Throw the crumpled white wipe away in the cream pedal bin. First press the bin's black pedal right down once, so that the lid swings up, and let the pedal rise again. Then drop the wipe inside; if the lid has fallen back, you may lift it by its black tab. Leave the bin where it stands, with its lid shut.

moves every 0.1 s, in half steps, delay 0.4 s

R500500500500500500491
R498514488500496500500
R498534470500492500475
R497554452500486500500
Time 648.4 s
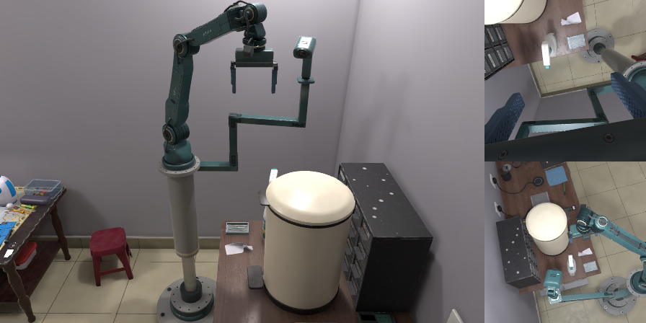C529 R508591529500600500400500501110

R494568440500482502462
R491578435500480502500
R488582433500478500485
R484582434500478500500
R481582436500478500484
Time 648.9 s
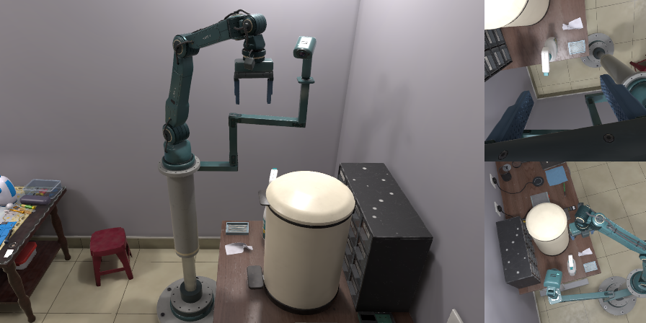C529 R507599522500600500400500493075

R479582436498476498500
R477582437498476498483
R477584437498474498500
R477586441498470498487
R480586446497468496500
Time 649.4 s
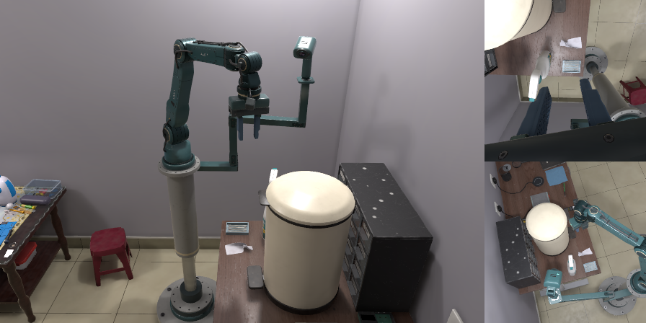C529 R503622504499600501404500473037

R483584452497466494495
R486582456499464492500
R488576461499466492500
R491574465499466490500
R495572468497466490500
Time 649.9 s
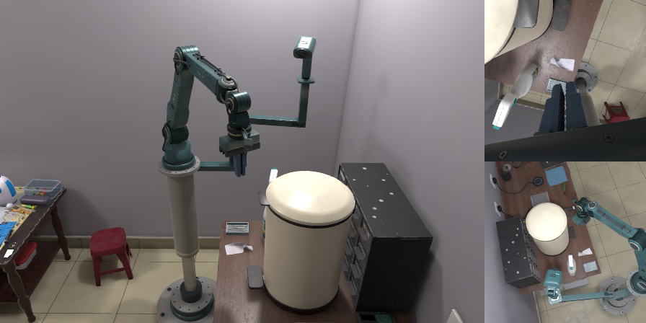C529 R497644488502600500414502448000

R498570472496466488500
R501568476496466486500
R501566476496466484500
R505566479496468484500
R507564479495468482500
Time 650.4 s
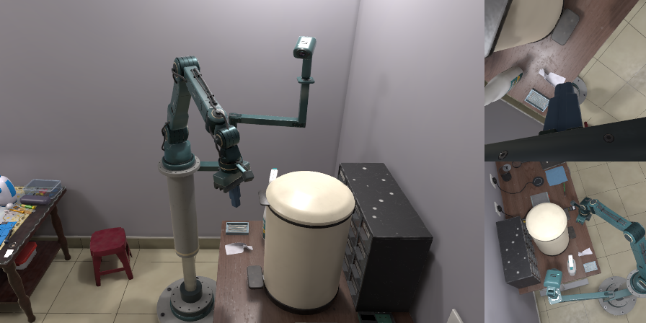C529 R495665479510599500436507424000

R507562481495468480500
R510558482493470481500
R512558484491472479500
R514556486491474477500
R514554486491474477500
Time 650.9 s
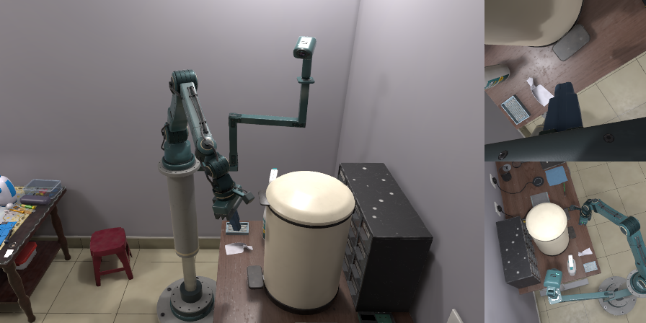C529 R495683473525597502464511407000

R514550488489474477500
R514546488489478477500
R515540490489482477500
R513532490491484481500
R507520495494488489500
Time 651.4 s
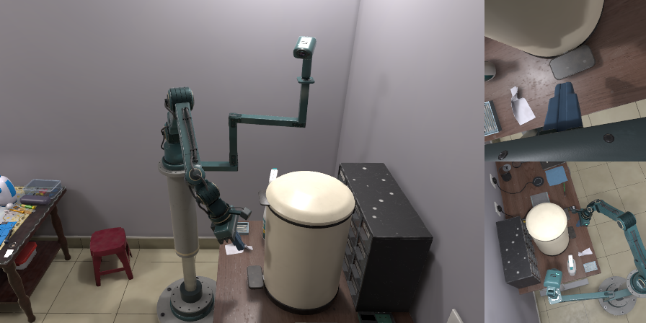C529 R499698469543590503491508401000

R504508497497496494500
R500502500
hold
hold
R510512501
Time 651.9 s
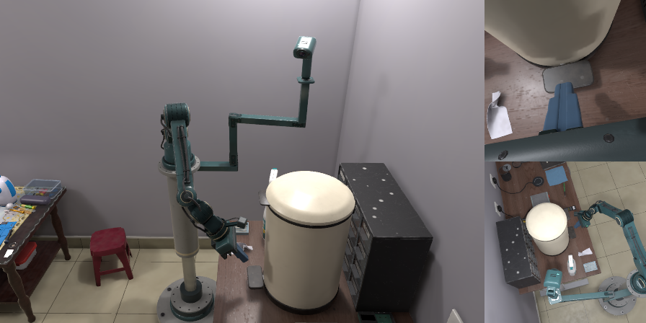C529 R502706466556583504506500400000

R527534502
R537550503
R539556503
R531552502
R516542502
R506530499
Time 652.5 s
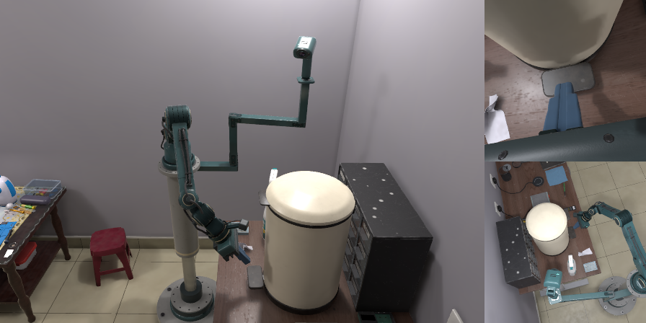C529 R504710467556583503506500400000

R502524500
R500518500
R500518500
R500524500
R500532500
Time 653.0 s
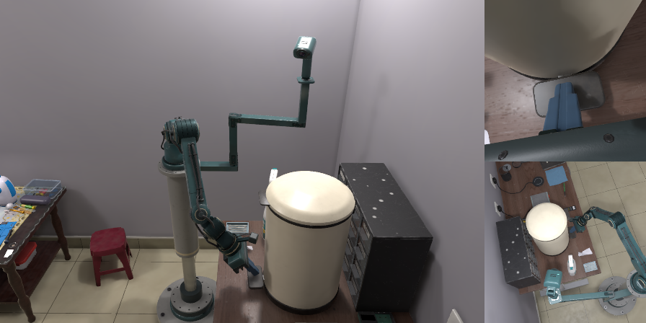C529 R511722467556583503506500400000

R500534500
R500536500
R500534500
R500530500
R500526500
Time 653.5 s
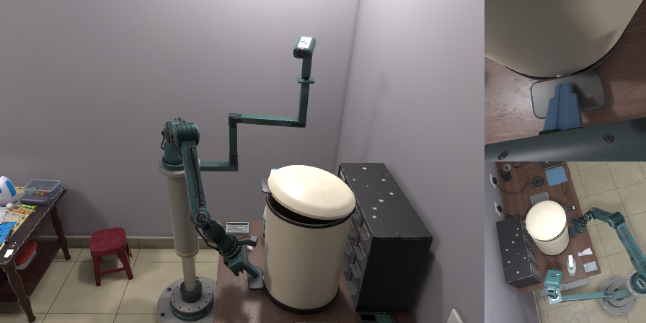C529 R511724467557582503506500400000

R500524500
R500522498
R498520498
R498516498
hold
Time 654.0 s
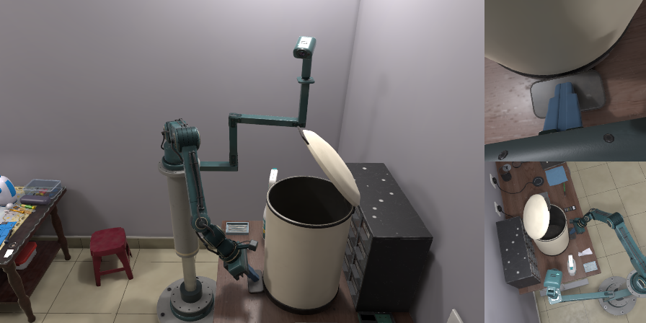C529 R511728467557582504506500400000

hold
R498494498
R498472498
R500452500
R496444503500500502510
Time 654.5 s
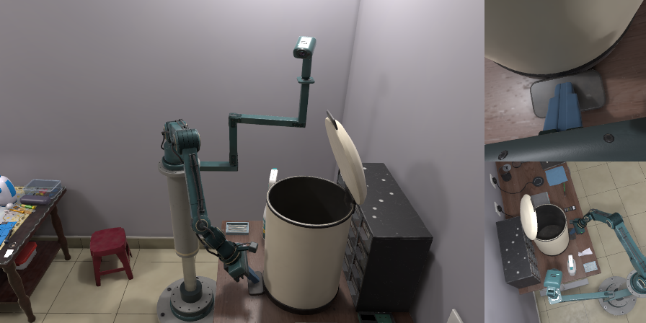C529 R511730467557582504506500400000

R487440510499500506507
R477442523499500508516
R469466555500500514500
R461494582499500520524
R458508601499500522500
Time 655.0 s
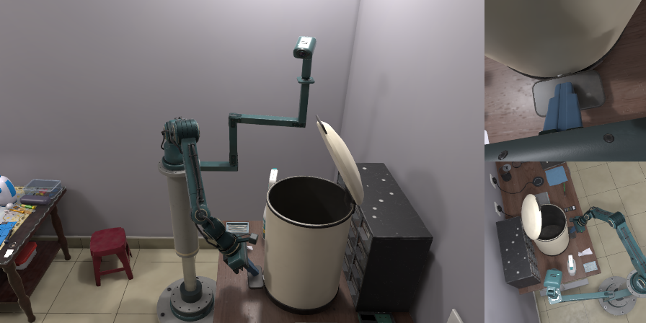C529 R510720467555583503506500400000

R458512603499500522532
R460512599499500522500
R461512592499500522507
R465510582499500518500
R473508564500500514500
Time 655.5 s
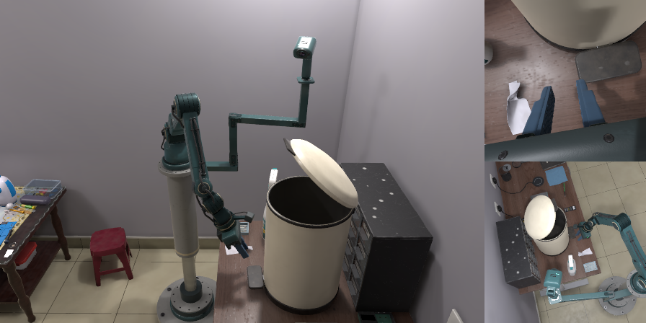C529 R501715486542591502505500400039

R485504535
R496502513501500504500
hold
hold
R519512503
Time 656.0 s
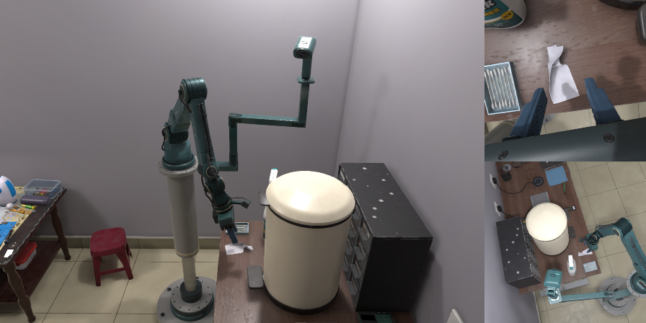C529 R492718507527596501505500400049

R536526509500500500497
R544536512
R544540510
R531544508
R519544503
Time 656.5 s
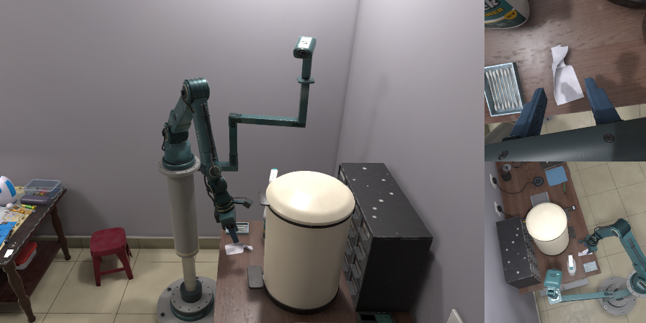C529 R495719508526597501505500400049

R508540501
R502532500
R500518500
R500506500
hold
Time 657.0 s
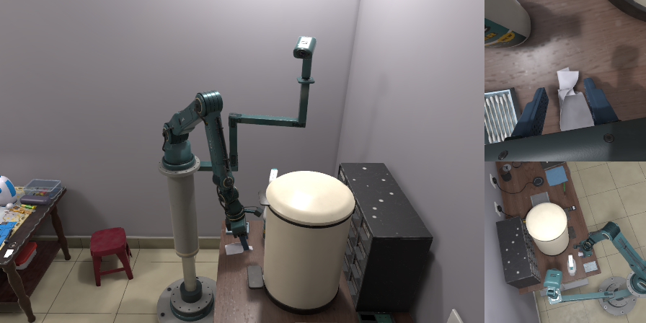C529 R503731510526597501505500400046

R500500500500500500460
R500500500500500500460
R500500500500500500460
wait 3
R500500500500500500471
hold
hold
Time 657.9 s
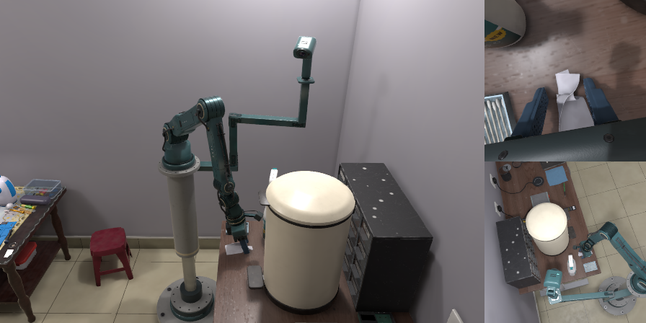C529 R503734510526597501505500400046

hold
hold
hold
R500472500499502496500
R502440498501502490500
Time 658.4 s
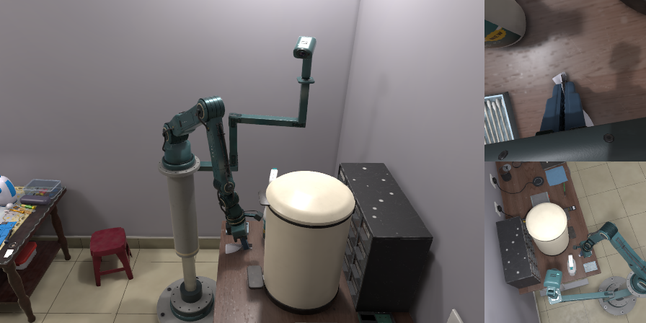C529 R503734510526597501505500400003

R503416492500504484500
R503406481497506478500
R501404467496510472500
R501408453497510468500
R500412443497510466500
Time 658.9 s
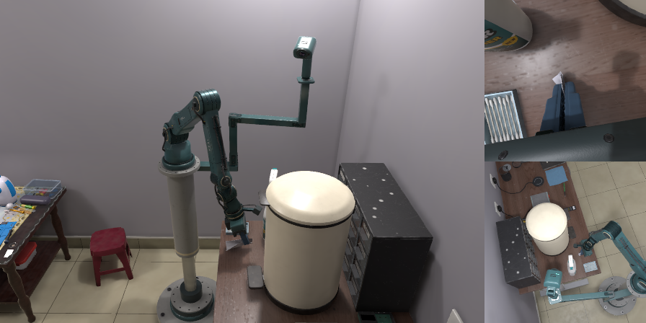C529 R503726510530595501504499400003

R501416437497512466500
R501420439497512466500
R499418439495510464500
R497418438495510464500
R497418438497512464500
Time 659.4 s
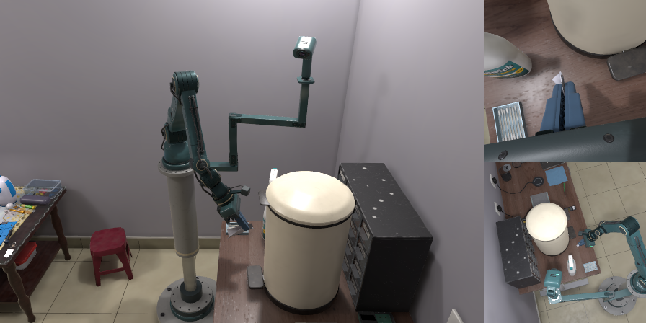C529 R503701499554584494494496400003

R497418440497512464500
R497416440495512464500
R497418440495512466500
R498422442497510468500
R497434450498508472500
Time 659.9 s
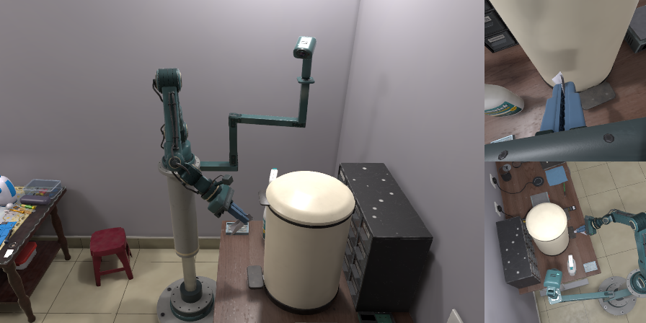C529 R503679482577562484483496402003

R497448462497508476500
R499470478
hold
hold
hold
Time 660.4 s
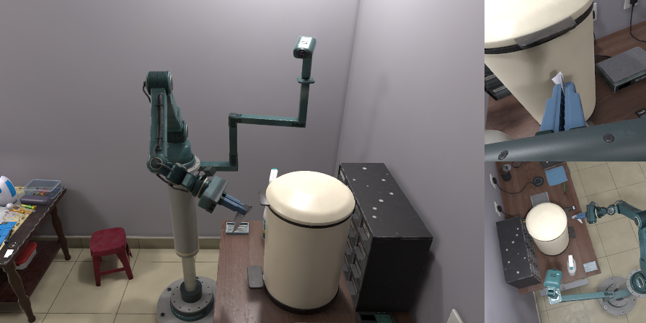C529 R502659468589538475473499404003

hold
R500500500
R502500500
R521496503
R545492504
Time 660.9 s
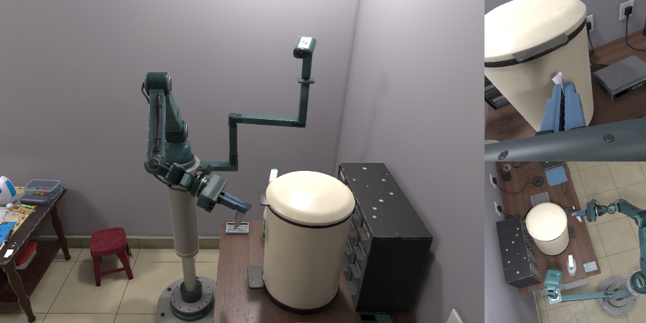C529 R502656466590534473472500404003

R551486505
R543480504
R527468502
R512458500
R506442499
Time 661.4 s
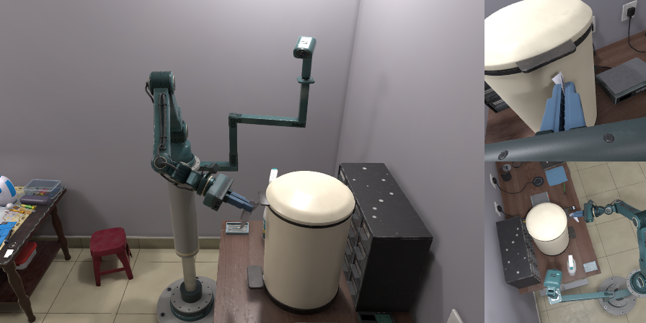C529 R508655466590535473472500404003

R508426499500500498500
R516412500
R524402501
R532398499
R540400500
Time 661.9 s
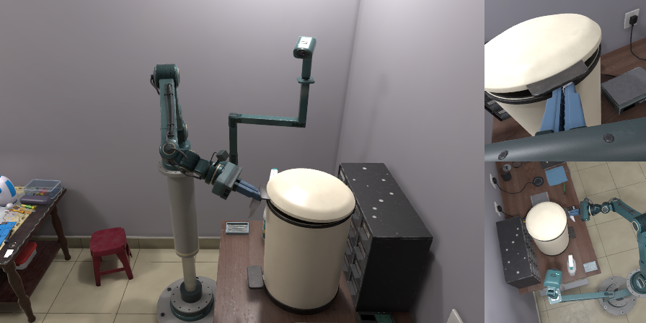C529 R513644466590535473472500404003

R551406501
R559410502
R567416503
R573422502
R577434503
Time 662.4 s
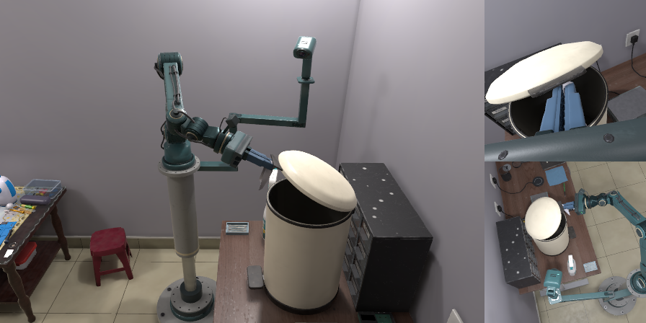C529 R521618466590534473472500404003

R577442503
R567454503
R553466501500500500533
R533482501
R512494500
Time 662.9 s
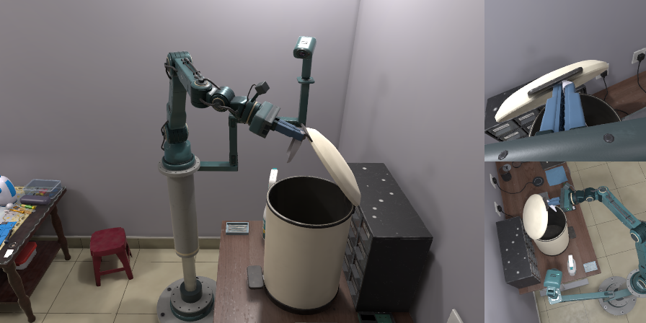C529 R540598467590534473471500404003

hold
R500500500
hold
hold
hold
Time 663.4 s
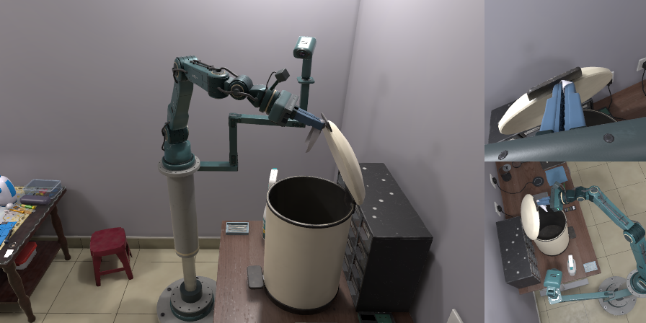C529 R550592467590535473471500404003

hold
hold
hold
hold
hold
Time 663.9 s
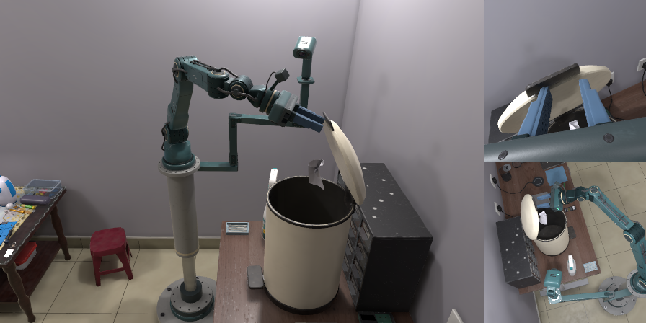C529 R550592467590534473471500404036

R475514493
R448530487
R427544484
R419556485
R417568488
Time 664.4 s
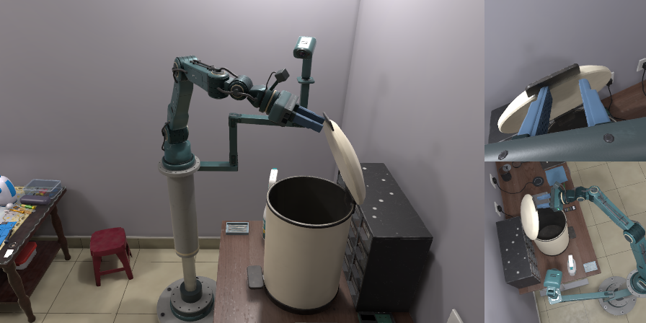C529 R550592467590534473472500404036

R422576493
R428586494
R437592495
R447600495
R455600496
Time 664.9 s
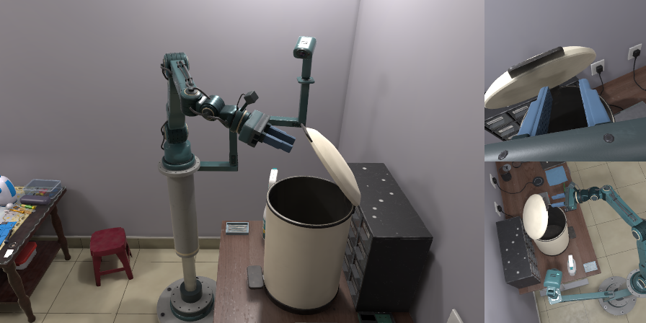C529 R529606464590534473471500404036

R467598497
R475592497
R486578500
R492560499
R496540499
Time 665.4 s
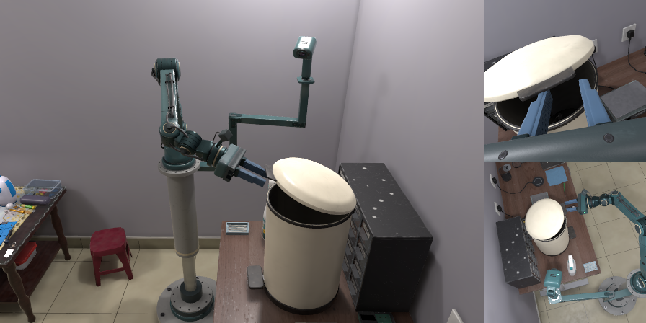C529 R514632463590534473471500404036

R496524499
R498516500
R500512500
R500510500
R500510500
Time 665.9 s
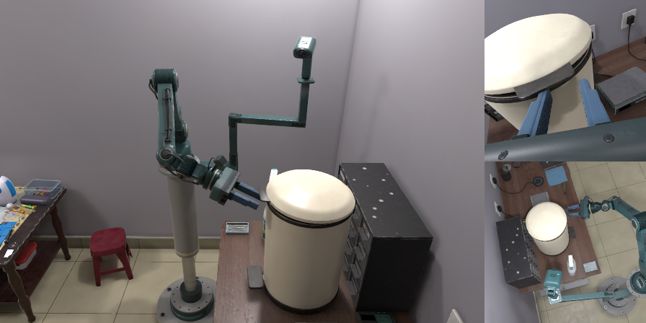C529 R511649463590534473472500404036

R500510500
R500510500
hold
hold
hold
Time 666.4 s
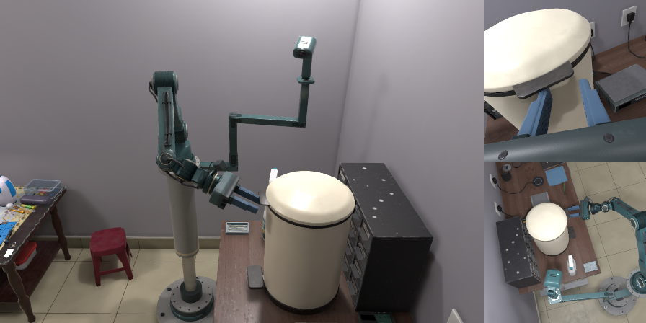C529 R511652463590534473472500404036

R475500497500506500500
R451498495500510500522
R432494491500516500500
R426490490500520500540
R424484491500520500540
R428482490500520500540
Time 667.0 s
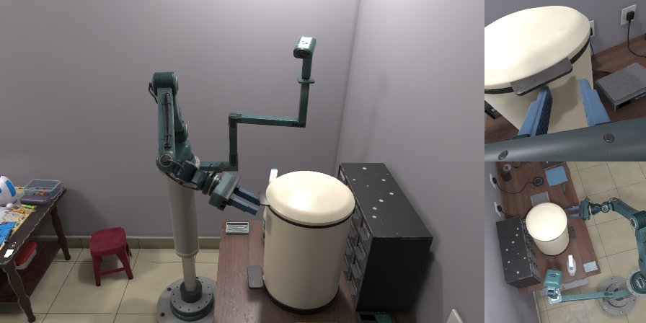C529 R509653462590534472470500405036

R442484492500516500540
R455486494500512500524
R475492495500508500500
hold
hold
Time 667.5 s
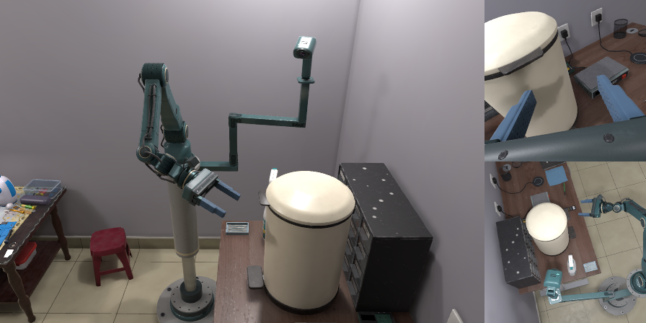C529 R490650460584534457455500411086

hold
hold
hold
hold
hold
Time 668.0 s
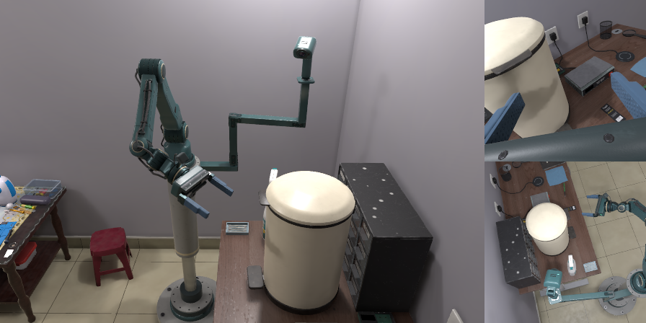C529 R484648459581534452449500414110

hold
hold
hold
hold
hold
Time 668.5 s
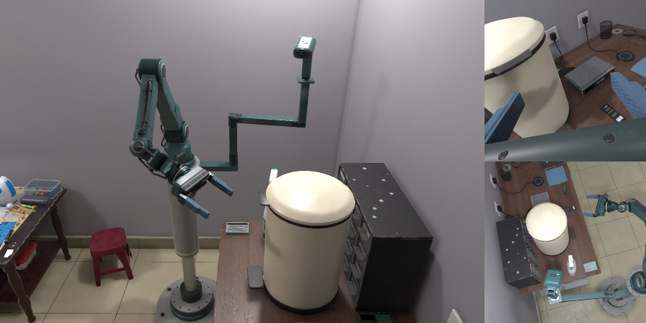C529 R484648459581534452449500414110

done
